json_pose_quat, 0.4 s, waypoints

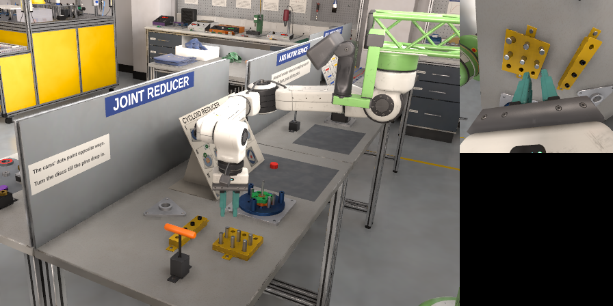R 697 321 950, 0 -1 -100, 94 33 -1, 22. Base. Camera 363 1418 1570, 27 -89 -36, -95 -31 4
{"arm": {"position": [0.697, 0.321, 0.950], "rotation": [0.001, 0.578, 0.816, -0.004], "gripper": 0.022}, "base": [0.000, 0.000, 0.000]}

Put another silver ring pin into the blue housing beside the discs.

{"arm": {"position": [0.697, 0.326, 0.903], "rotation": [0.003, 0.571, 0.821, -0.001], "gripper": 0.000}}
